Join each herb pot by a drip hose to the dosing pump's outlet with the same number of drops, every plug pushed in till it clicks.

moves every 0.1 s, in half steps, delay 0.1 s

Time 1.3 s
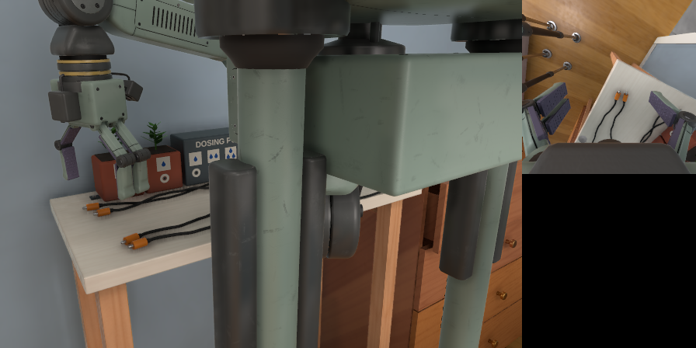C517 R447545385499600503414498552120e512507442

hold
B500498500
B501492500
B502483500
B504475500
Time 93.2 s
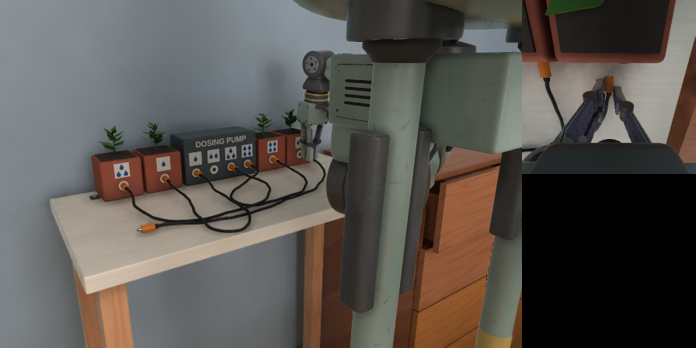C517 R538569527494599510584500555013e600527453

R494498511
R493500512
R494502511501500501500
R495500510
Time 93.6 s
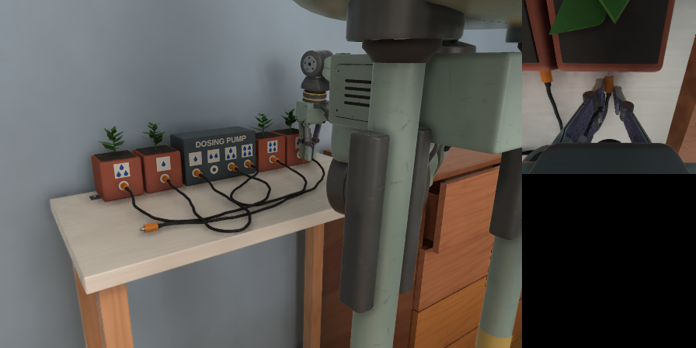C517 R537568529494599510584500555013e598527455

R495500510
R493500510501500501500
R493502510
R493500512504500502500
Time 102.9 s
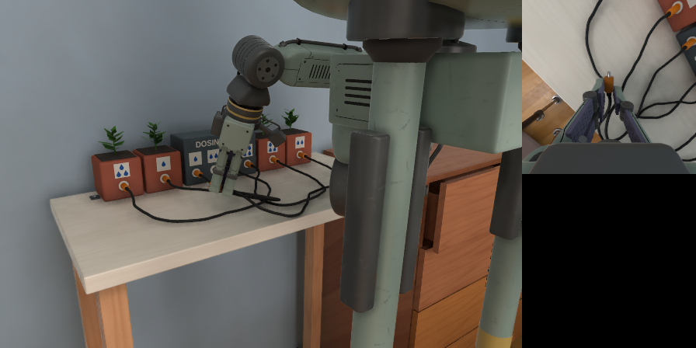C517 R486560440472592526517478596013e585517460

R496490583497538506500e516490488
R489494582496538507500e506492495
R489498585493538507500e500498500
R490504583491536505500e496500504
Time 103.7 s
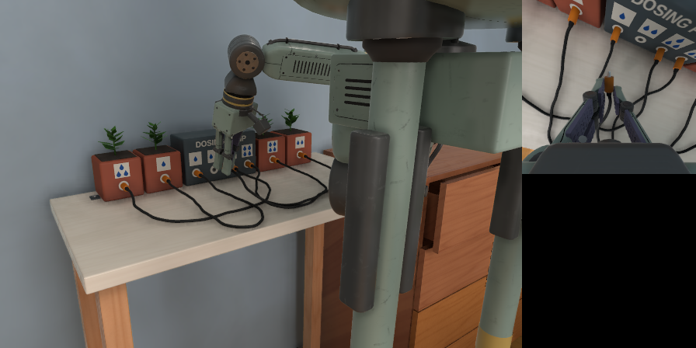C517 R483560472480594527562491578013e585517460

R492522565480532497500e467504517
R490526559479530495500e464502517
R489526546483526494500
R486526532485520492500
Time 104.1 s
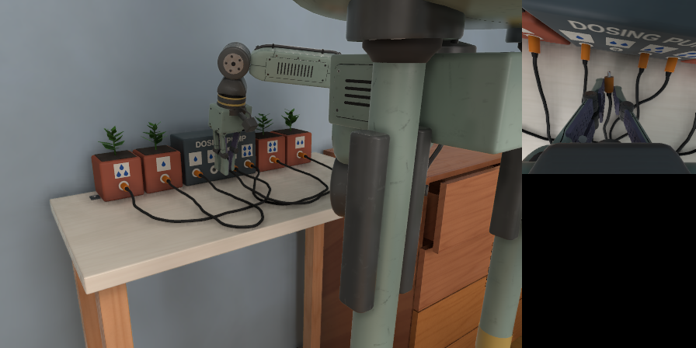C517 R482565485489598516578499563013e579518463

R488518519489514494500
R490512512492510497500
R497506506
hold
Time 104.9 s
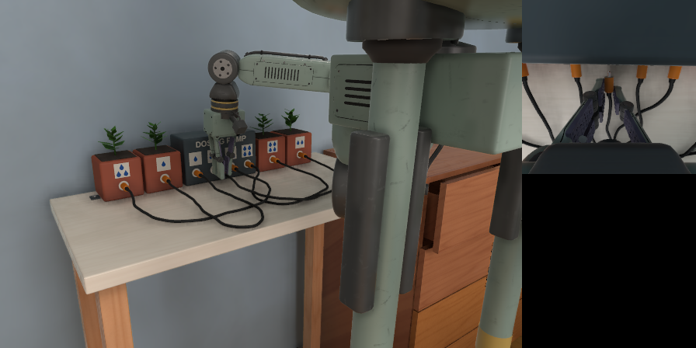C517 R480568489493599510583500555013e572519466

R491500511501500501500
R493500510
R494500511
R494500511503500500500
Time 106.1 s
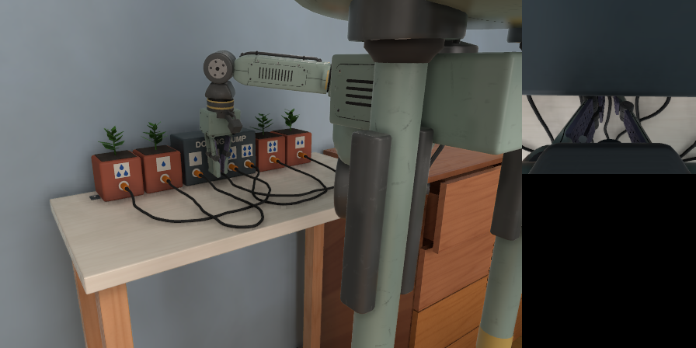C517 R477569493493599510584500555013e568520468

R488500519
hold
hold
R494500508e506496497
R499500499503500503500e509490495
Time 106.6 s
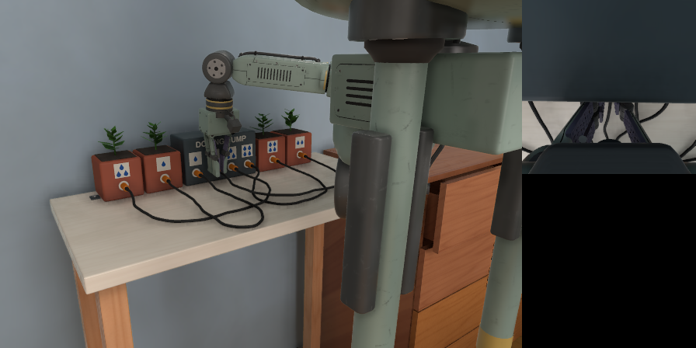C517 R476569494494599511583499556013e568520468

R500500497e507494496
hold
hold
R499500499500500500516
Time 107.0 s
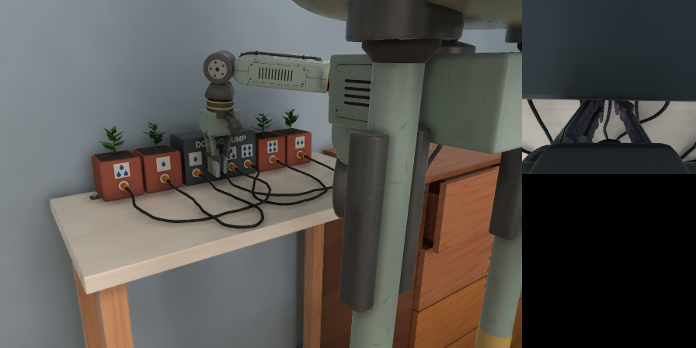C517 R476569494493599512583500555013e569519468

hold
hold
hold
hold
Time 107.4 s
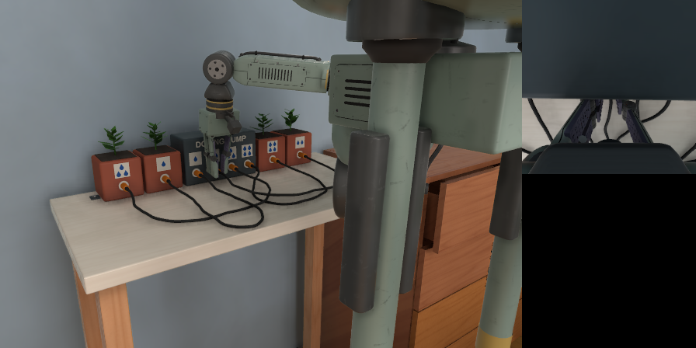C517 R476569493493599512583500556024e568519468

hold
R503492497501500501500
R504478493506500503500
R509462486510500507500
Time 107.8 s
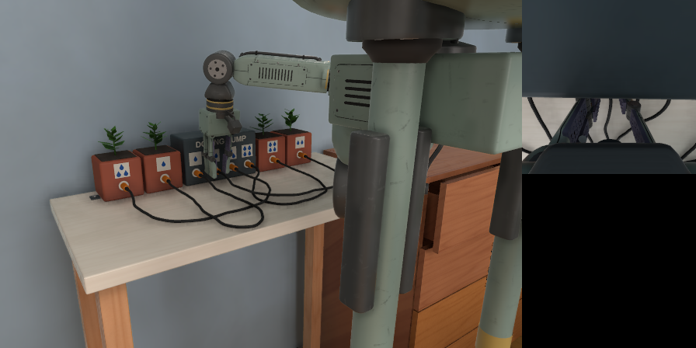C517 R477568493492599512583500556030e570519467

R513448479514500509500
R522440468517502512500
R528436454519502512500e559468464
R534442449519500512500e561470459
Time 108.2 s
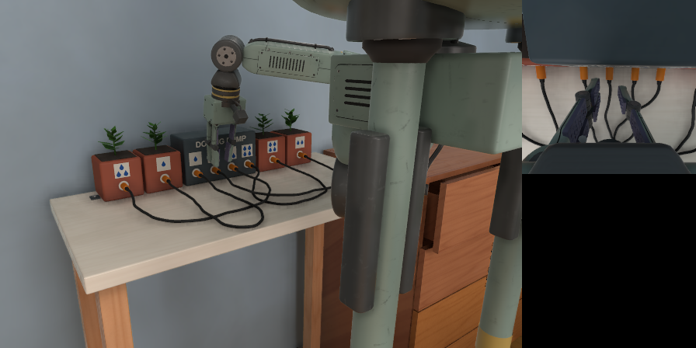C517 R480557488485596523584500555030e579514462

R533450450517500512500
R525464460512500510500
R518474472510500507500
R510484485506500503500
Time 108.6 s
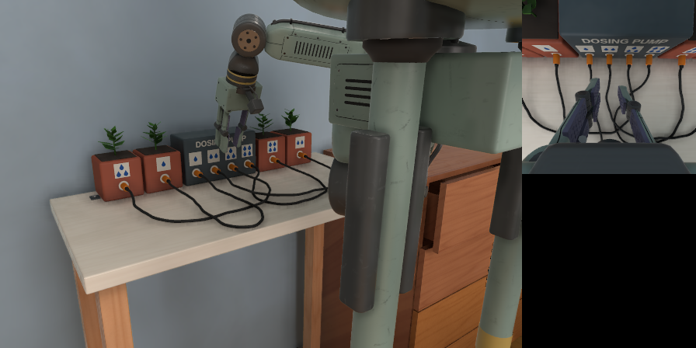C517 R486547478478591534584500555030e589511455

R504494493
hold
hold
hold
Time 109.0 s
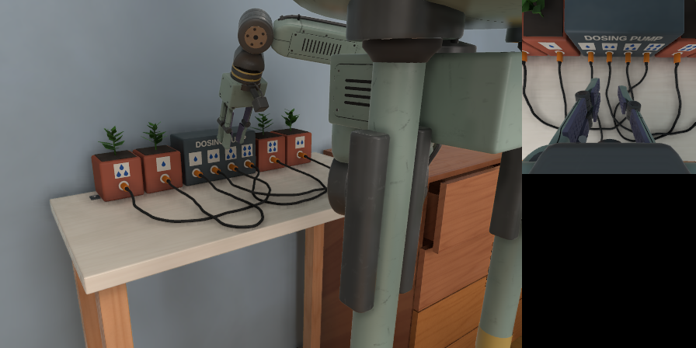C517 R487546477477590536584500555030e589511455

hold
hold
hold
hold
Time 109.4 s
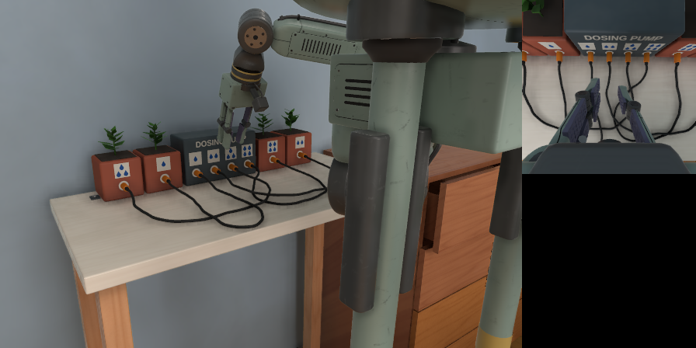C517 R487546477477591536584500555030e589511455

hold
hold
hold
hold
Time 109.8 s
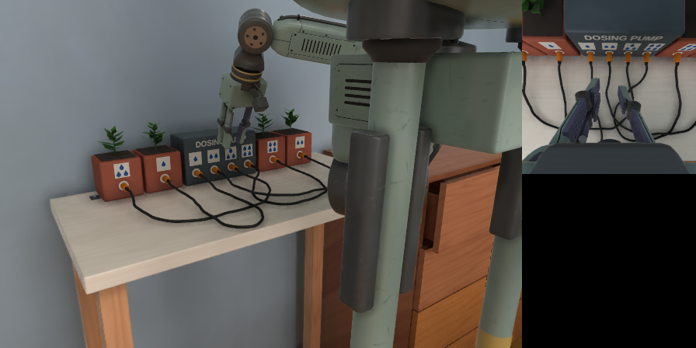C517 R487546477477591535584500555030e589511455

done
